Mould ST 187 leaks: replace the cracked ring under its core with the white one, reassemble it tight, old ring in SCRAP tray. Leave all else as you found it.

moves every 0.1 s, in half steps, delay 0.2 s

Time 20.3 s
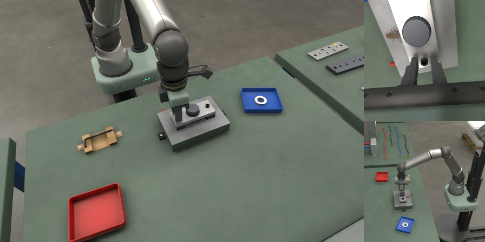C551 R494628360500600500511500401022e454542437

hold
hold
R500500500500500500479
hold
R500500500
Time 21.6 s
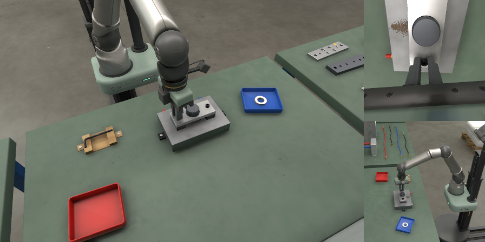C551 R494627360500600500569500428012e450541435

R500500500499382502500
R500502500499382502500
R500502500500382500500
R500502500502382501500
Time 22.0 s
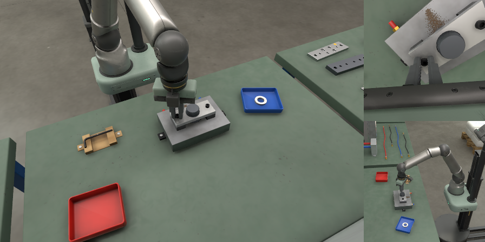C551 R494627360500600499600500508012e446541432

R500502500500384500500
R500502500500382500500
R500502500499382502500
R500502500499384502500
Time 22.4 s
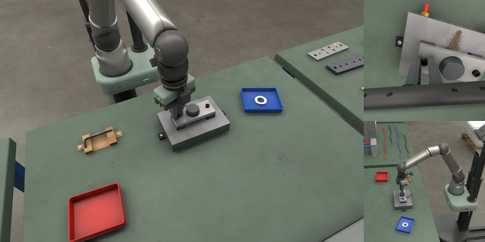C551 R494627360500600500556500583012e442541429

R500502500500382500500
R502502501502382501500
R502502501500382500500
R502502501500388500500
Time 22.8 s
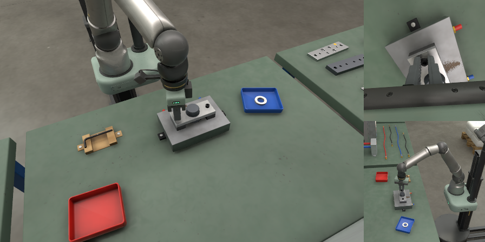C551 R494627360500600499470501595012e438541426

R502502501500396500500
R502502501500424500510
R502502501500464500500
R500502500
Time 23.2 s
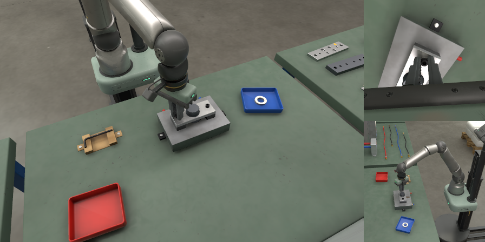C551 R494627360500600499410500544012e435542424

hold
R500500500500524500500
R500500500500562500500
R500500500500592500500
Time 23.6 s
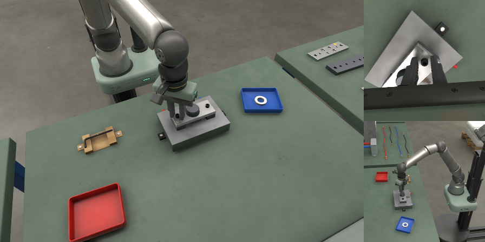C551 R494628360500600499408500538022e435542424

R500500500500608500500
R500498500500616500500
R500498500500618500500
R500500500500618500500
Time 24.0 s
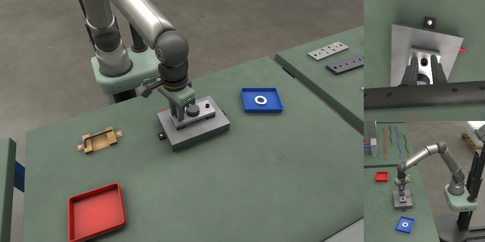C551 R494628360500600499455500589022e438541427

R500500500500616500500
R500500500498616499500
R500500500498618499500
R500500500501618498500
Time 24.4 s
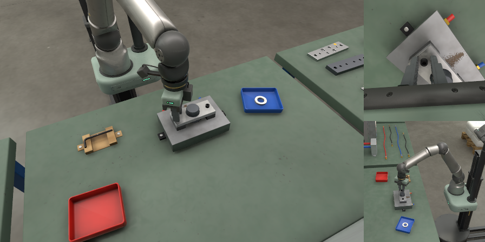C551 R494628360499600500542501591022e442541430

R500500500501618498500
R500500500500616500500
R500500500500616500500e525502517
R500500500500618500500
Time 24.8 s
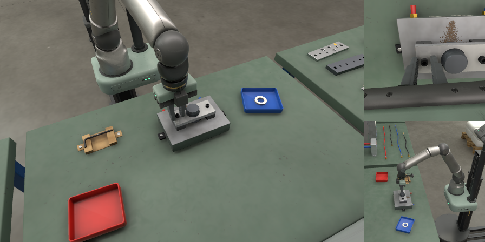C551 R494627360500600500597500524022e446541432

R500500500500618500500
R500500500500618500500
R500500500498616499500
R500500500498612499500
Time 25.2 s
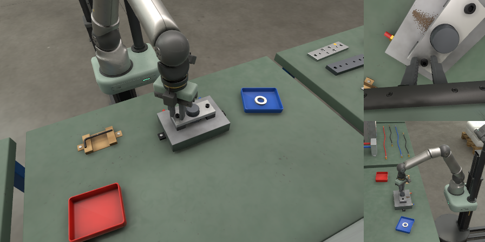C551 R494628360500600500580500439022e451541435

R500500500500606500500
R500502500500578500500
R500500500500534500500
R500500500500508500500
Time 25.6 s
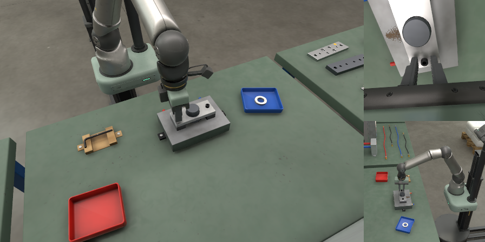C551 R494627360500600500511500401022e455542438

hold
R500500500
R500500500500500500478
R500500500
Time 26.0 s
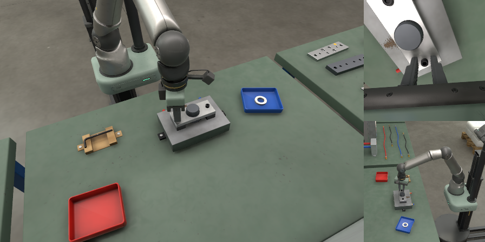C551 R494628360500600500502500400022e455542438

hold
hold
R500500500500476500500
R500500500500438500500
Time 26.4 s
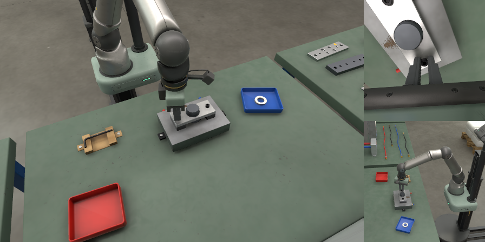C551 R494628360500600499502500400012e455542438

R500500500500408500500
R500500500500392500500
R500500500500384500500
R500500500502382501500
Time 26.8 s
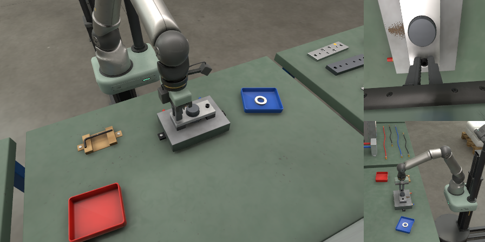C551 R494628360500600499561500420012e452541436

R500500500502382501500
R500500500500384500500
R500500500500384500500
R500500500500382500500
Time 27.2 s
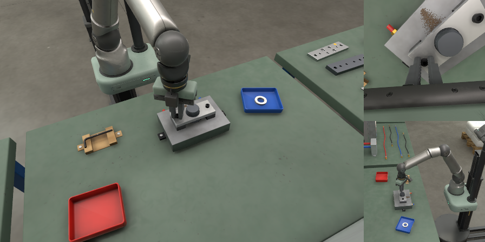C551 R494627360500600500600500497012e447541433

R500500500500382500500
R500500500499382502500
R500500500499382502500
R502500501500382500500
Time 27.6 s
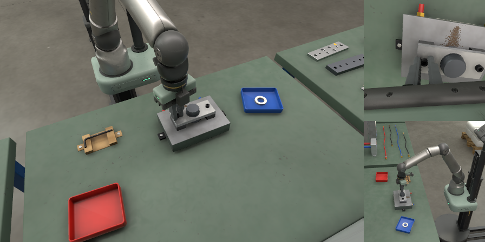C551 R494627360500600500565500576012e443541430

R502502501500384500500
R502502501500384500500
R502502501500382500500
R502502501499382502500
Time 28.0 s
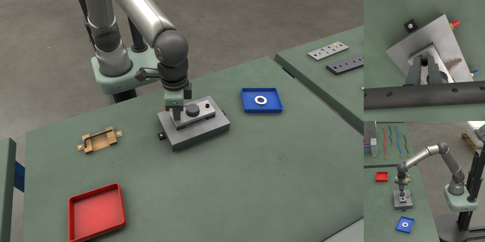C551 R494627360500600500481500598012e439541427

R502502501499388502500
R502502501502396501500
R502502501502422501510
R502502501500464500500
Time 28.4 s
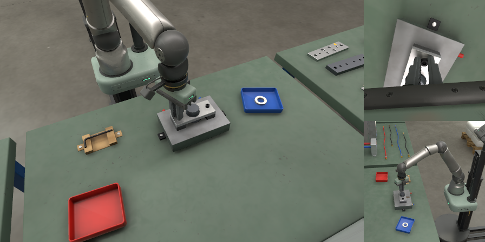C551 R494627360500600499414500550012e436542424

hold
hold
R498500499500522500500
R500500500501562498500
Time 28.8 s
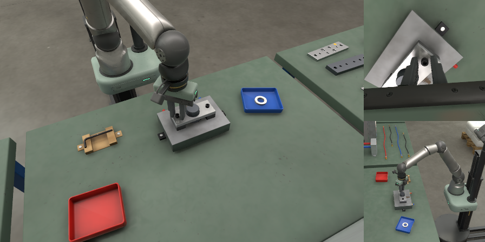C551 R494628360500600499407500536022e435542424

R500500500501594498500
R500500500500610500500
R500500500500616500500
R500498500500616500500
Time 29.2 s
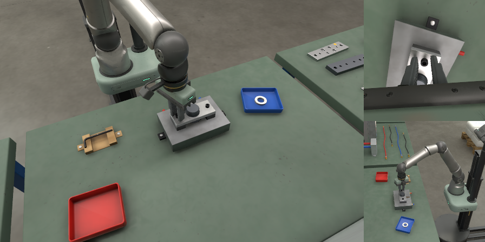C551 R494628360500600500446500584022e438541426

R498498499500618500500
R500500500500618500500
R500500500500616500500
R500500500500616500500
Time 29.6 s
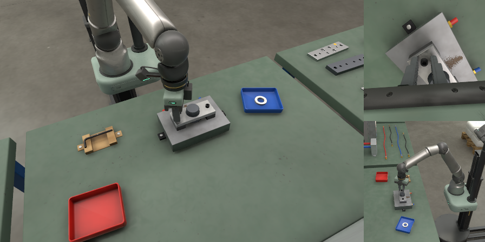C551 R494628360500600500532500595022e442541429

R500500500500618500500
R500500500500618500500
R500500500500618500500
R500500500498616499500
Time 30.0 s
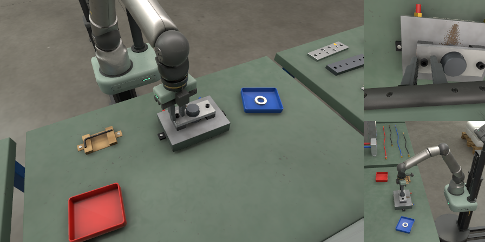C551 R494627360500600500594501535022e446541432

R500500500498616499500
R500500500501618498500
R500502500501618498500
R500500500500618500500
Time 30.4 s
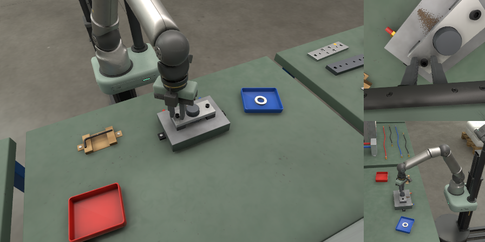C551 R494627360500600500586500449022e449541434

R500500500500612500500
R500500500500604500500e523504515
R500500500500578500500
R500500500500536500500
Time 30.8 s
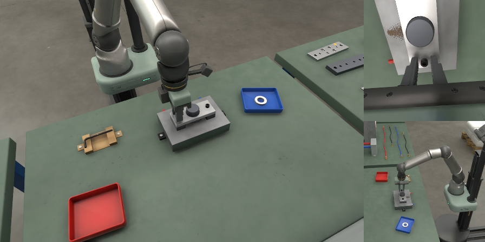C551 R494628360500600500518500402022e454542437

hold
R500500500
hold
R500500500500500500478
hold
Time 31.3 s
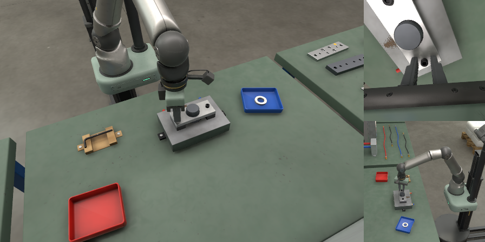C551 R494628360500600500502500400022e455542438

hold
hold
R500500500500478500500
R500500500500442500500
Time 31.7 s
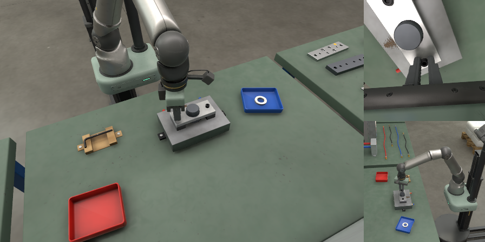C551 R494628360500600500502500400012e455542438

R500500500500412500500
R500500500500398500500
R500500500500392500500
R500500500500390500500
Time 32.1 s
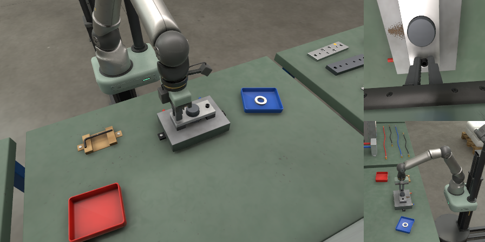C551 R494628360500600500558500418012e452542436

R500500500500388500500
R500500500500388500500
R500500500500390500500
R500500500500390500500
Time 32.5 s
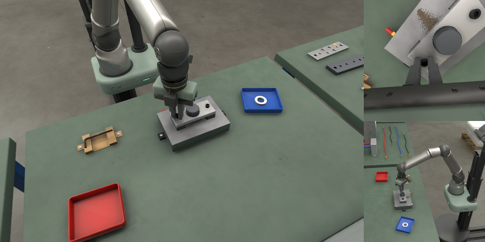C551 R494627360500600500599500489012e448541433

R501500498500390500500
R501500498500390500500
R501500498500388500500
R502500501500388500500
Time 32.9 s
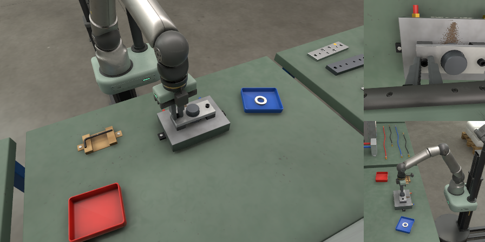C551 R494627360500600500574500567012e444541430

R502500501500390500500
R502500501500390500500
R502500501500390500500
R502500501500390500500
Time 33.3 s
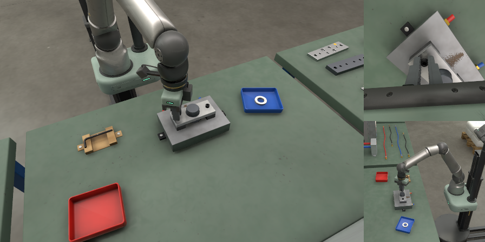C551 R494627360500600500499500600012e440541428

R502500501500390500500
R502500501500388500500
R502500501500388500500
R502500501500390500500
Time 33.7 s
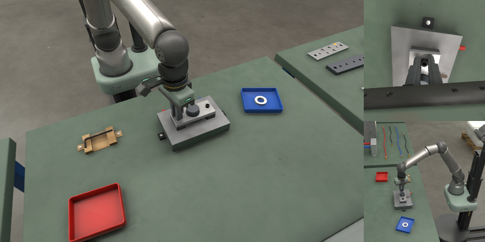C551 R494627360500600500425500566012e436542425

R500500500500394500500
R500500500500400500500
R502500501500428500500
R500500500500466500500
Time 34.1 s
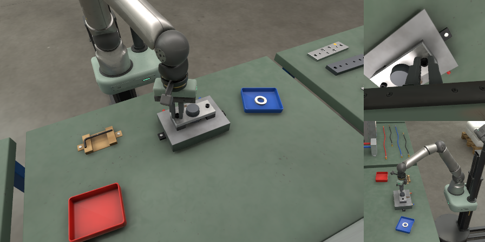C551 R494627360500600499400500492012e433543422

hold
hold
R500496500
R500490500500502500500
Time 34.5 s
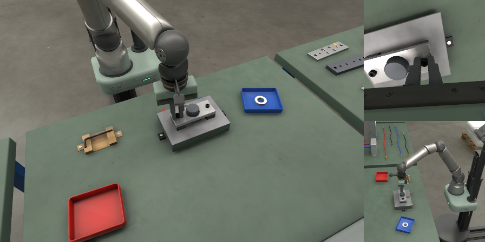C551 R494627360500600499403500477012e432543421

R500476500500510500500
R500468500500520500500
R498468499500540500500
R495476494500560500500
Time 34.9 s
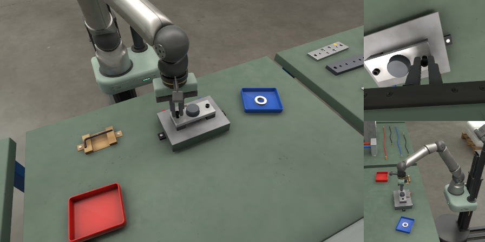C551 R494623360500600499401500484012e432542423

R489488481500572500500
R482500471501578498500
R475510463501582498500
R473516459500582500500
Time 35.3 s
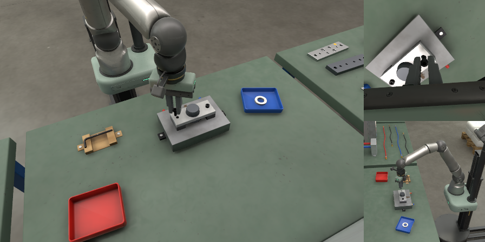C551 R491620357500600500407500536012e433542424

R473522457500582500500
R471528455500582500500
R470534457500582500500
R473536457500582500500
